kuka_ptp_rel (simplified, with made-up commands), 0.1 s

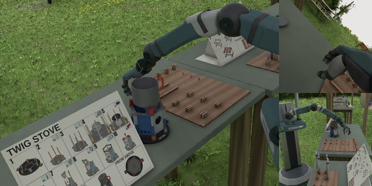R joints -57 67 56 20 0, 458 647 58, 0 0 -100, 54 84 0, 37, tips 15 21 124, 21 73 125, 4 73 126. Torso joints 655. Base. Camera -730 396 737, 86 16 -49, 13 -99 -10

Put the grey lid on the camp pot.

PTP_REL {A1 -0.02, A2 -0.07, A3 0.11, A4 -0.05, A5 0.01}
GRIP(36.8)
SET_base({forward 22.1, left 0.6, turn_left 3.49})
